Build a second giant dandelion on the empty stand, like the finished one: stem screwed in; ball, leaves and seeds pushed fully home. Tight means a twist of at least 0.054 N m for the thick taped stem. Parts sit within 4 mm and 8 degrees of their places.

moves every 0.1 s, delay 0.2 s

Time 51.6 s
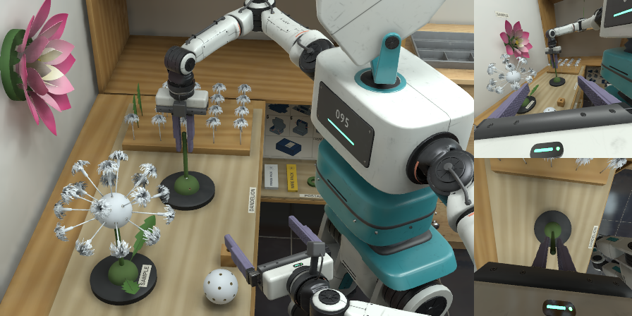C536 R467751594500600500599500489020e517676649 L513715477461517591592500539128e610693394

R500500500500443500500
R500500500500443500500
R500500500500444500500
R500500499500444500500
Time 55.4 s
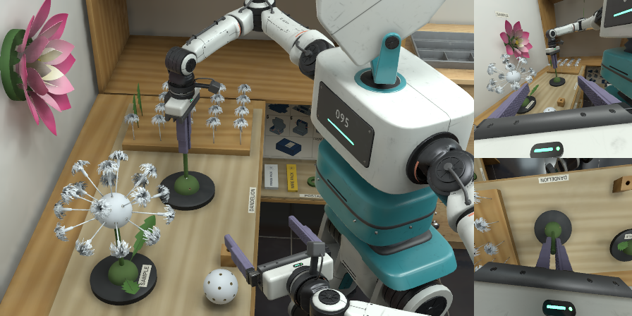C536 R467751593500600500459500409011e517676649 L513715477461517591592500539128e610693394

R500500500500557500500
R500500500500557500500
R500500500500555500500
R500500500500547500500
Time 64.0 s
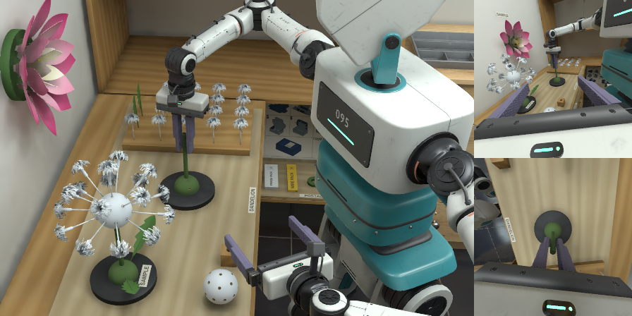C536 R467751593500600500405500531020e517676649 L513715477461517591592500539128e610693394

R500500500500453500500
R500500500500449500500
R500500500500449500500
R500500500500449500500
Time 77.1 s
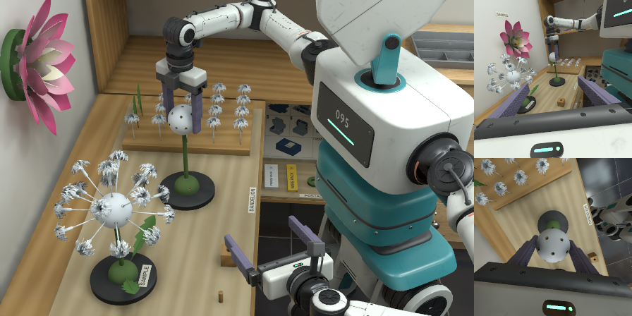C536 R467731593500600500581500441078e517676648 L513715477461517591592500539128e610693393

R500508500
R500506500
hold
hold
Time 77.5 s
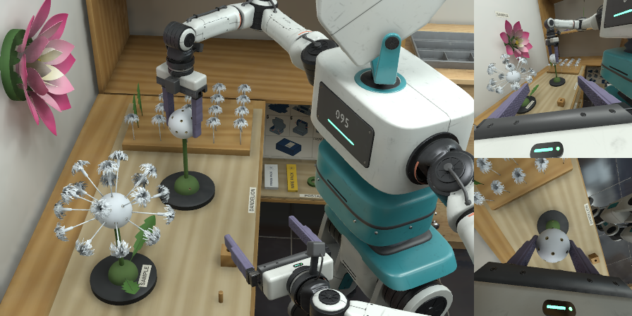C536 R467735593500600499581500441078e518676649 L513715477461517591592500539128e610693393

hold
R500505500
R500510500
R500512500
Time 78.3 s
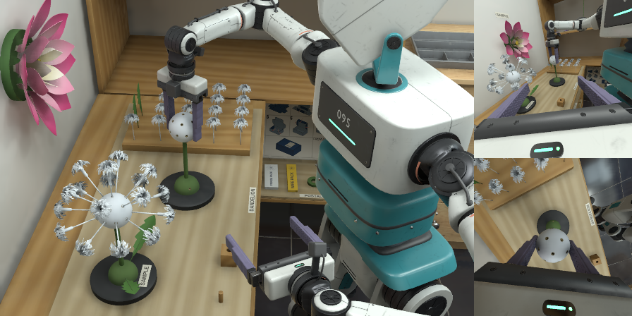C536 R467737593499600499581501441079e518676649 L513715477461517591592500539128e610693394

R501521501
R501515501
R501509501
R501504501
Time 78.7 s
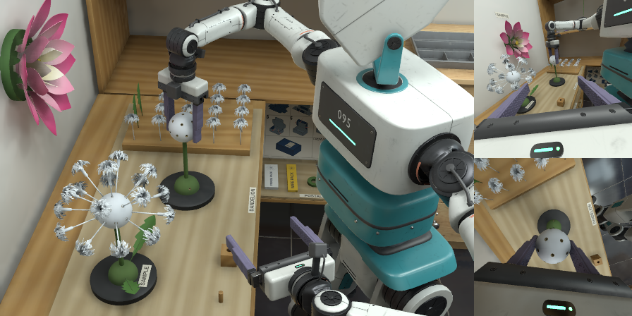C536 R466738593497600499581502441079e519675649 L513715477461517591592500539128e610693394

R501500501
hold
hold
hold
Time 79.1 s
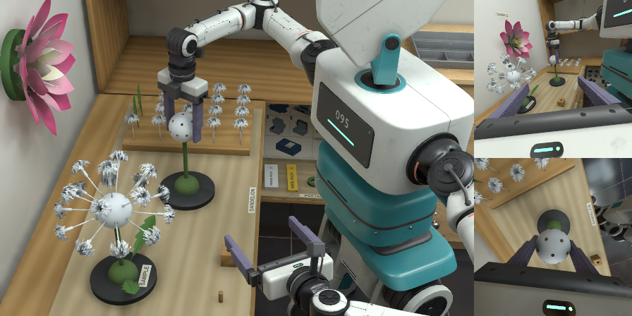C536 R466739593498600499581501441078e519676649 L513715477461517591592500539128e610693393

hold
R501499500500500498516
hold
hold
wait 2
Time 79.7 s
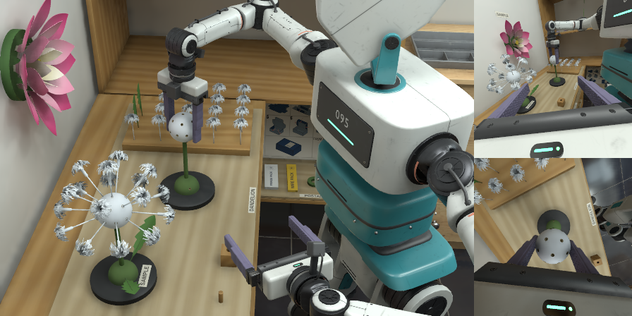C536 R467739593498600499581501441078e519676649 L513715477461517591592500539128e610693393

hold
R500500500
hold
R500497500
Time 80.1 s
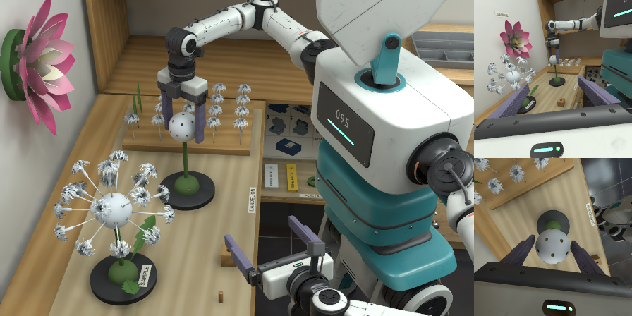C536 R467738593499600499581501441094e518676649 L513715477461517591592500539128e610693393

R500490500
R500478501
R501466501
R502458510501499501500
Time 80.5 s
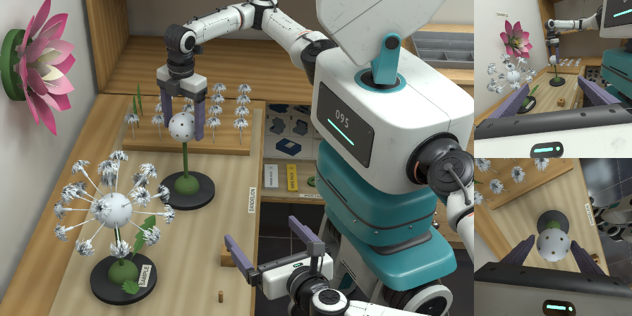C536 R467735594500600499581500441094e518676649 L513715477461517591592500539128e610693393

R506457524501498501500
R508461538501497501497
R506467549502496502497
R499476555503495503500
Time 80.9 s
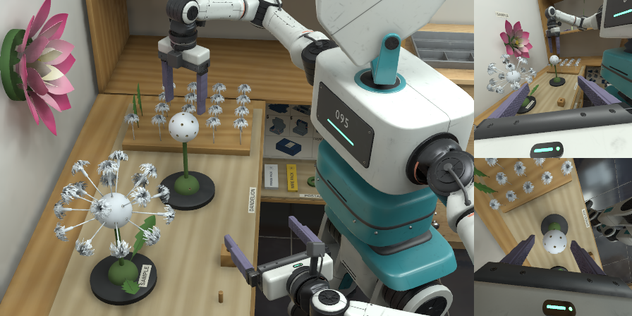C536 R468717601498600500582502443094e520674650 L513715477462517591592500539128e610693393

R489484557505493504500e520499507
R475492555507492505490e506502502
R462498549508491504500
R452504540510490504494
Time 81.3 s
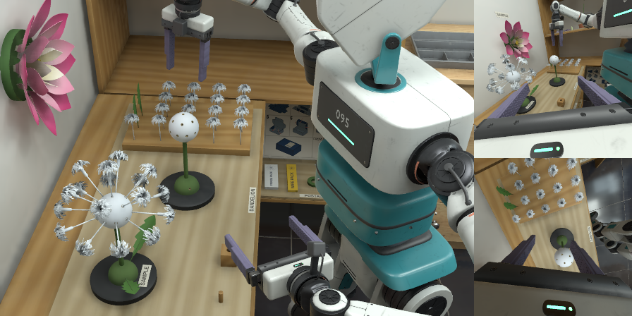C536 R466707625493600504587508451082e531671654 L513715477461517591592500539128e610693394

R445509532512489504500
R442514525513488503493
R441519520514488503500
R442524517515487502494
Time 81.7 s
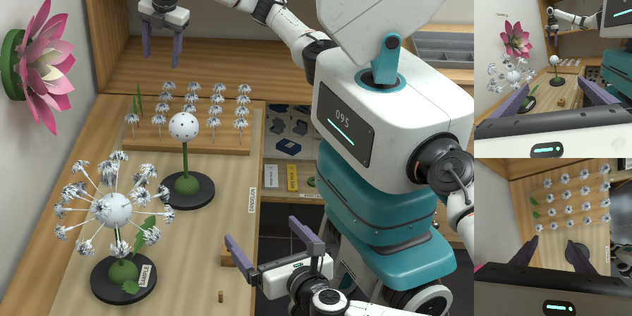C536 R449709640487598514592517464075e523673651 L513715477461517591592500539128e610693394

R444528517516486501500
R451534519519484499492
R460541523521482498500
R477545528522482496495
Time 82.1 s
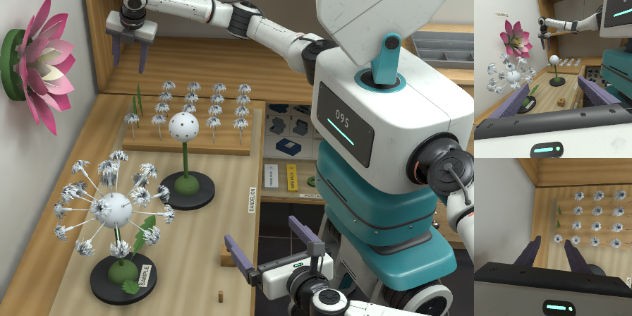C536 R424718649482594530597523487062e507679642 L513715477461517591592500539128e610693394

R498545534522482495500
R514542537519483494500
R525539538515486494500
R526534535511490495500
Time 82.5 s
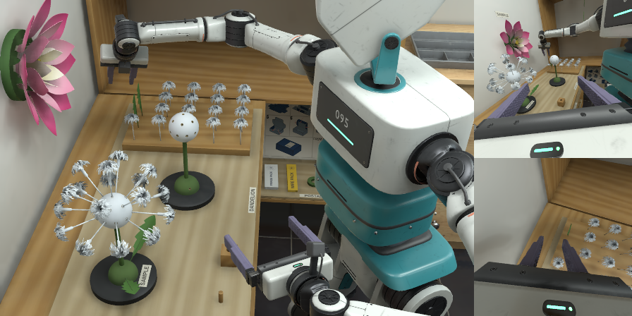C536 R416739664477580555597512522049e504684640 L512715477461517591592500539128e610693393

R521528529508494496500
R510524524504496497500
R499523522
R494521519500500500500
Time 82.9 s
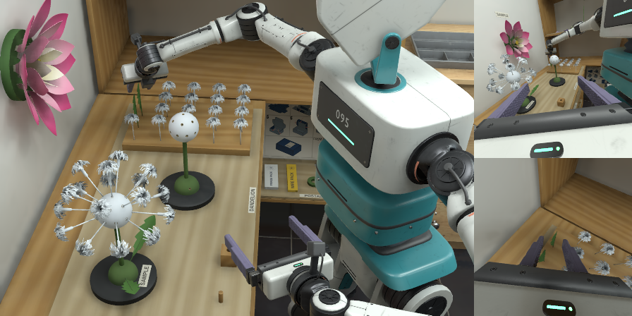C536 R426753678475572564593501536049e513681646 L513715477461517591592500539128e610693394

R494517514
R496510508
R499504503
hold
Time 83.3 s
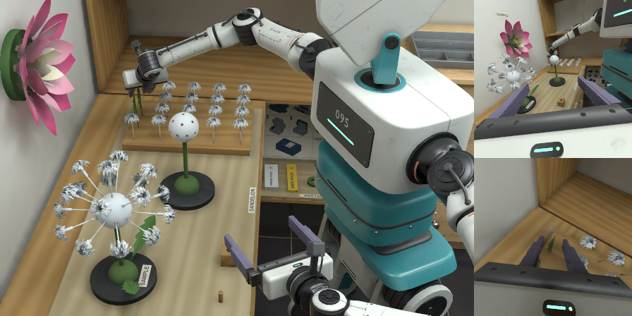C536 R424761686475572564593500537049e511685645 L513715477461517591592500539128e610693394

R500500500
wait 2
R499500499
R499500499500500500460
R499500500500500500460
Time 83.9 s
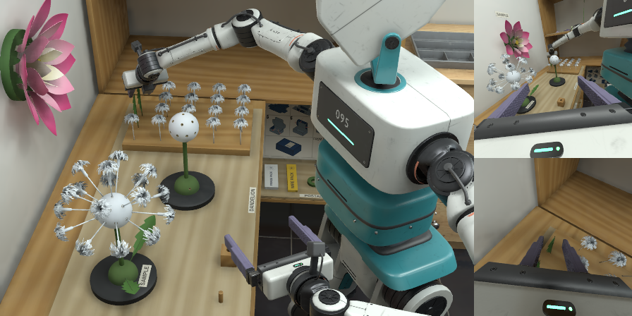C536 R424762686475572564593500537049e511685644 L513715477461517591592500539128e610693394

R499500500500500500460
hold
R500500500500500500467
hold
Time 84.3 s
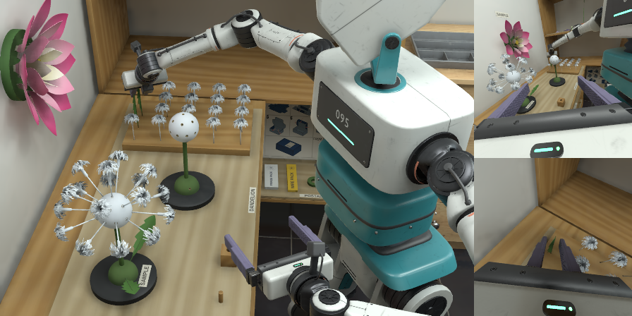C536 R423762686475572564593500537033e510686644 L513715477461517591592500539128e610693394

hold
hold
hold
hold
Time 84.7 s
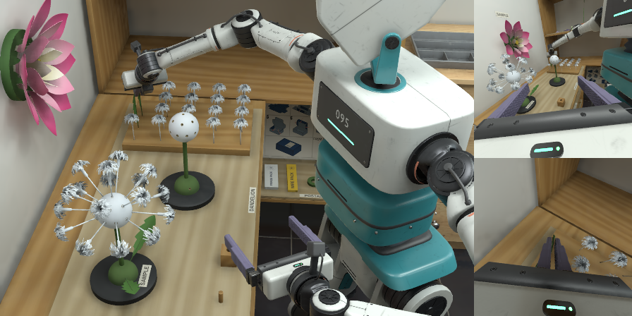C536 R423762686475572564593500537004e510686644 L513715477461517591592500539128e610693394

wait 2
R500492500
R500483500
R500471500
R500465500502500502500
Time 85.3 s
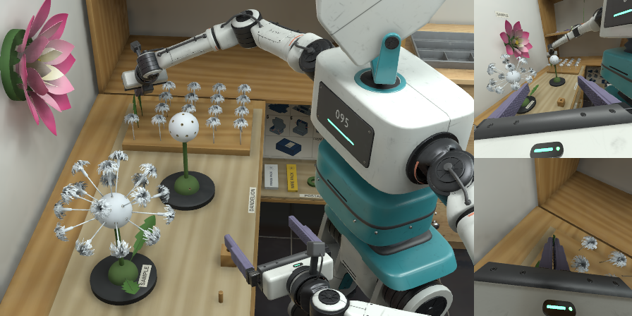C536 R423761686475572565593499537004e511685644 L512715478462517591592500539128e610693393

R503459503510503505500
R507457505519505509500
R511459506525503514500
R514462507529500519500
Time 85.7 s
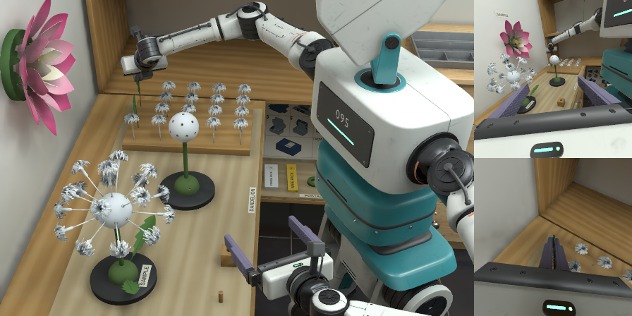C536 R424746687473567569594501535004e514681647 L513715477462517591592500539128e609693394

R515460505528493522500
R517459500524486523500e525478511
R521463493516479522500e534470511
R524471486509473519500
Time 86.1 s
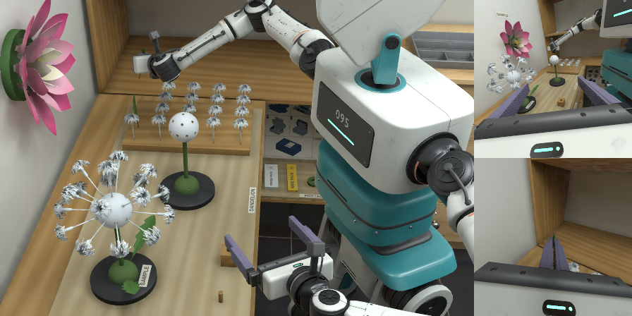C536 R429728689459526587591512539004e521675650 L513715477462517591592500539128e610693394

R529486481501470514500
R532500476493469509500
R536513471487470504500
R539523468483472500500
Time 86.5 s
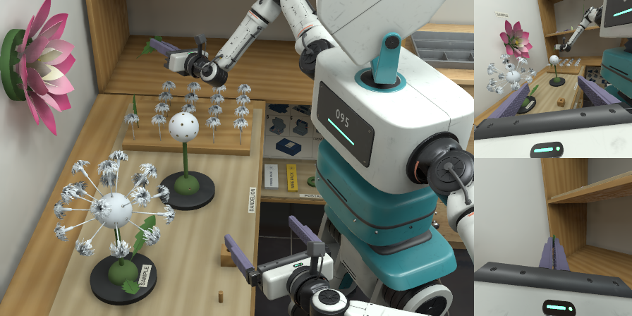C536 R440716683426498567564527572004e536660653 L513715477462517591592500539128e609693394

R540531465480476496500
R540536463478479494500
R539538461478482493500e503500500
R537539460478485492500e496505501
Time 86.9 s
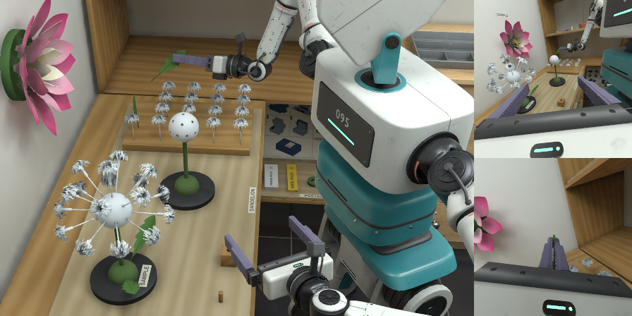C536 R457724669405508531531548582004e546648651 L513715477462517591592500539128e609693394

R533540458479487491500e490510503
R530540457479488490500e483515503
R526541455480490490500e480521504
R522540454481492491500e475527504
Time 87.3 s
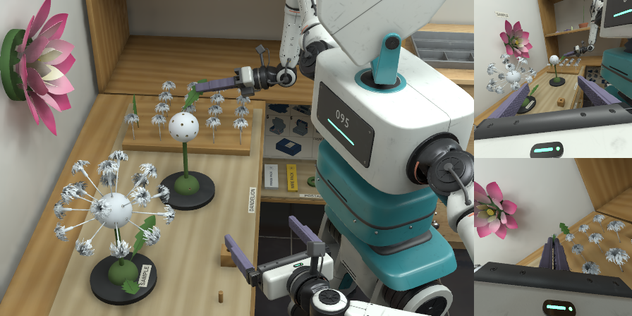C536 R474741651403524503519571568004e545650652 L513715477462517591592500539128e610693394

R514535458484494492500e470529501
R506529466489496494500e473526499
R498520476494498496500e484518499
R493512486e491511499
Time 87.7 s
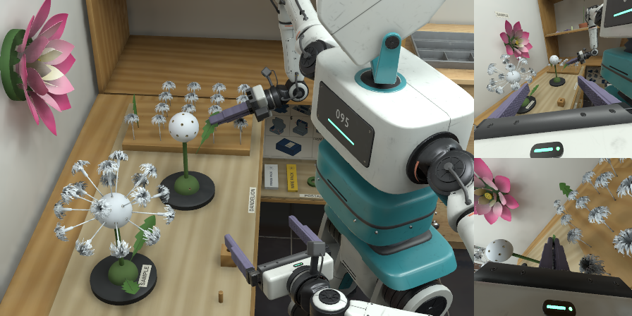C536 R483757632408534483522585548004e534660653 L513715477461517591592500539128e610693394

R494507492
R496504495
R497502496
R497502496
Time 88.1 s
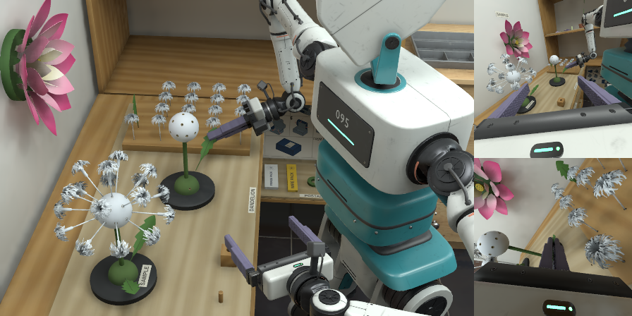C536 R481764625409536479525586544004e529667653 L513715477461517591592500539128e610693394

R498502496
R499502497
R499501499
hold
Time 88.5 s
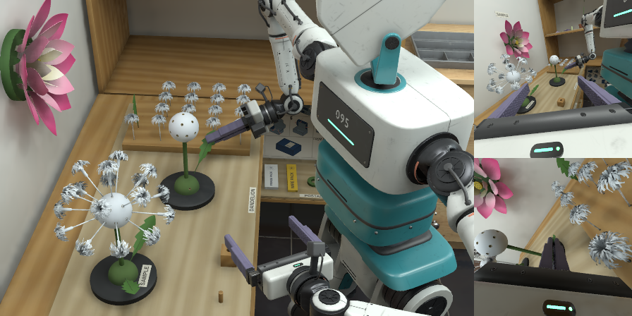C536 R480765623409536479525586544004e528668653 L513715477461517591592500539128e610693393

hold
hold
R500500499
R499501497500500501500
R498503496500501501500
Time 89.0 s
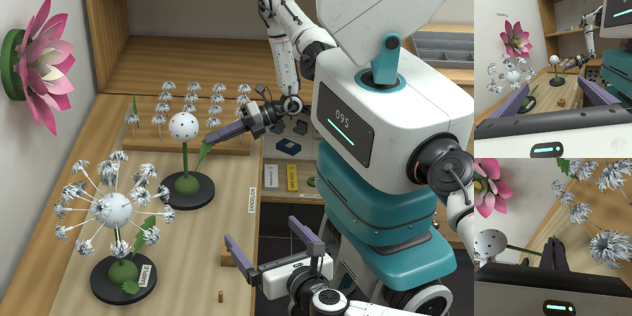C536 R480765622409536479525586544004e528668653 L513715477461517591592500539128e610693393

R498503496
R498502495
R498502495
R498503496
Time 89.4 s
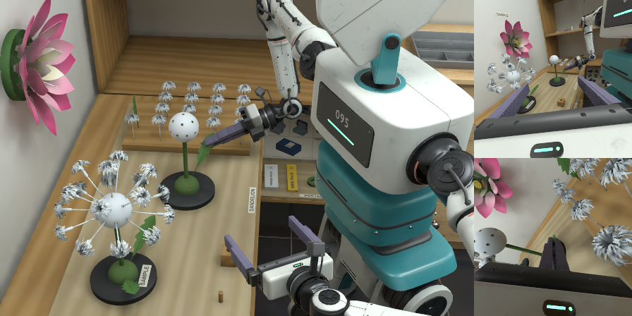C536 R479766621409536480524587544004e527670652 L513715477461517591592500539128e610693393

R498504496
R498504496
R497503496
R497503496
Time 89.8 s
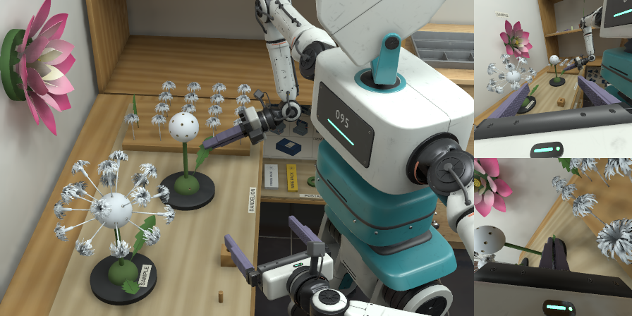C536 R478767619409535480524587544004e526672652 L513715477461517591592500539128e610693393

R498502496
hold
hold
R499500500500500500526
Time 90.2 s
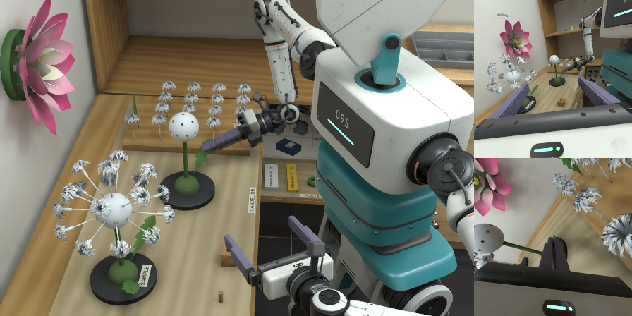C536 R478768617409536480524587544004e526673652 L513715477461517591592500539128e610693393

hold
hold
hold
hold
hold
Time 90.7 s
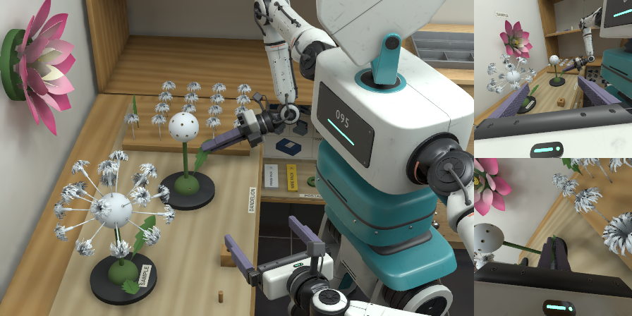C536 R478768617409536480524587544008e526673652 L513715477461517591592500539128e610693393

hold
R505498501
R513495503
R524490506501500501500
R532484510504500502500
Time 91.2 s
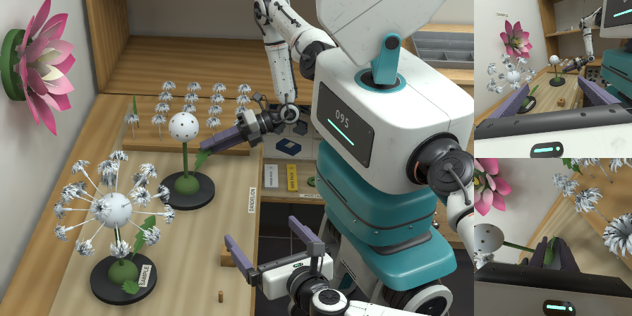C536 R478768617409536480524587544030e526673652 L513715477461517591592500539128e610693393

R528475516512502506500e497496498
R517467522522505512500
R501464527529508515500
R486463530532510515503
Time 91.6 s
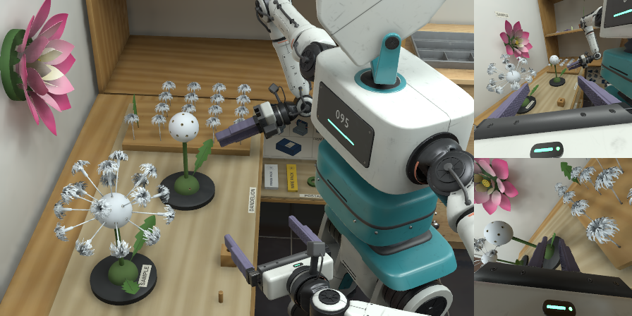C536 R490761622407533484521583551030e526670652 L513715477461517591592500539128e610693393

R476463533532514514500
R471464536531517513504
R469464540529520511500
R469464544527524509500
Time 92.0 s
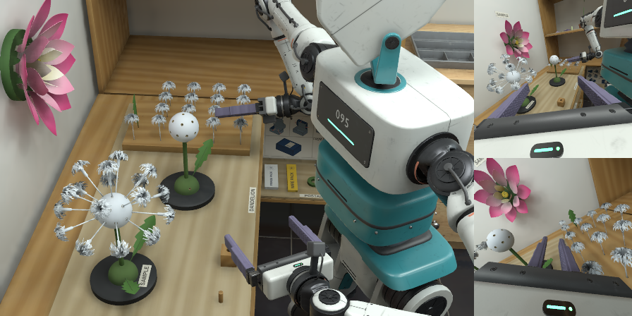C536 R486745635402514511517556581030e526669652 L513715477461517591592500539128e610693394

R471466547524528506500
R474469550521530503504
R477474552516533500500
R481480554511535497500
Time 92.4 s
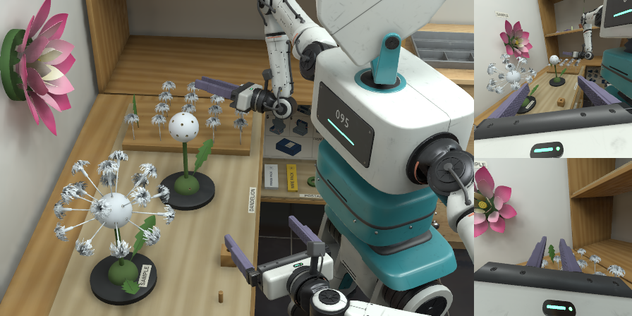C536 R474731651409493541538527589034e528666652 L513715477461517591592500539128e610693394

R485490552504536493500
R489500549498536491504
R490511543491533489500
R491520536484530487500
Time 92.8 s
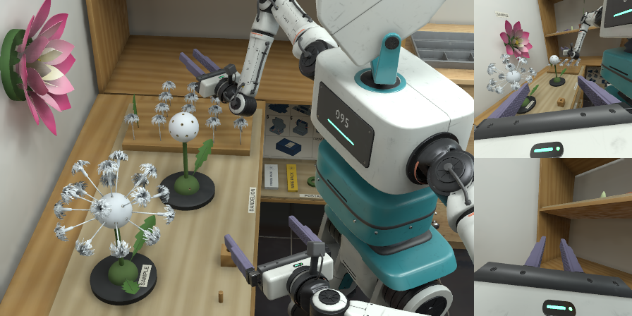C536 R465720674439482577577507563038e528668653 L513715477461517591592500539128e610693393

R490528527478526485500
R487534517473521485503
R482537505468515487500
R478537495466509489500
